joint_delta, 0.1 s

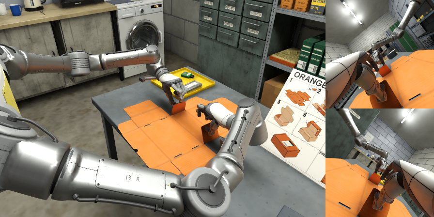R joints 53 38 -41 69 131 -63 -75, 698 -77 76, 0 62 -78, 1 78 62, 26, tips 15 21 123, 17 80 123, 7 47 80, -11 43 71. L joints 53 39 -40 69 132 -65 -77, 698 82 78, 0 -63 -78, 0 78 -63, 27, tips 15 -21 123, 17 -81 123, 7 -47 80, -11 -44 71. Torso joints 671. Base. Camera 155 -675 667, 44 71 -55, 84 -54 -3

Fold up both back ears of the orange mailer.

R494481504490496505486502t500498500i499500500m500500500r500500500 L495481503489497505489502t500502500i499500501m500500500r500500499 B500500500
